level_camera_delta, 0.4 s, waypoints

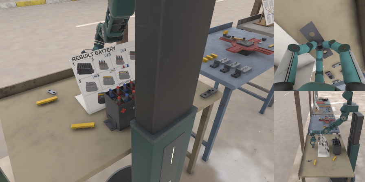R -220 586 1084, 2 99 10, 43 -10 90, 15, tips 0 -16 151, 16 9 152, -12 7 151. Base. Camera 664, 0 57 82, 100 -1 0

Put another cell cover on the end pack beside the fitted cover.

R474421503503544500517t500532478i460476463m538479465
